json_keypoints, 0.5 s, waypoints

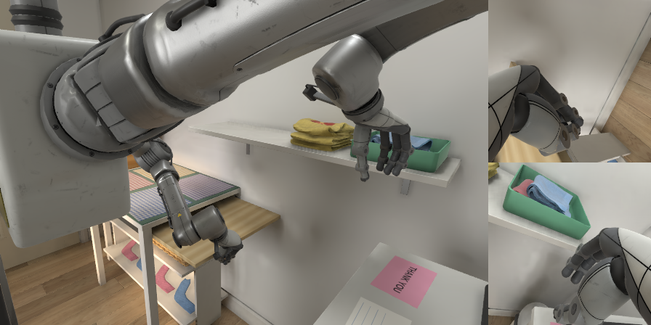R 500 -386 1131, 18 0 -98, 92 -34 16, 39, tips 14 23 134, 25 78 135, 7 78 136, -11 79 132. L 484 45 707, 1 45 -89, -97 24 11, 0, tips 18 -47 131, 26 -57 137, 6 -51 133, -10 -62 132. Base. Camera -69 -563 1299, 70 66 -29, 69 -72 2
{"right": {"points": [478.9, -385.9, 1248.9, 472.7, -375.8, 1125.9, 527.1, -396.0, 1135.6], "thumb": [14.0, 23.1, 134.3], "index": [25.0, 78.2, 135.5], "middle": [6.8, 78.0, 135.6], "ring": [-11.5, 78.6, 131.6]}, "left": {"points": [483.8, -9.5, 813.9, 474.8, 46.9, 707.9, 494.1, 42.2, 705.6], "thumb": [18.3, -47.4, 130.9], "index": [25.9, -57.2, 136.6], "middle": [6.0, -51.2, 133.2], "ring": [-10.4, -62.2, 131.7]}, "base": [0.0, 0.0, 0.000]}

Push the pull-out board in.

{"right": {"points": [478.7, -385.5, 1249.1, 472.4, -375.5, 1126.0, 527.0, -395.9, 1135.8], "thumb": [14.3, 23.3, 134.3], "index": [24.9, 77.5, 135.5], "middle": [6.8, 78.1, 135.6], "ring": [-11.4, 78.4, 131.5]}, "left": {"points": [487.3, 53.8, 804.3, 478.0, 121.1, 704.8, 497.9, 119.1, 703.7], "thumb": [18.7, -48.0, 129.9], "index": [25.6, -55.0, 135.7], "middle": [5.9, -53.5, 134.4], "ring": [-11.6, -59.5, 130.9]}, "base": [0.1, 0.0, 0.000]}
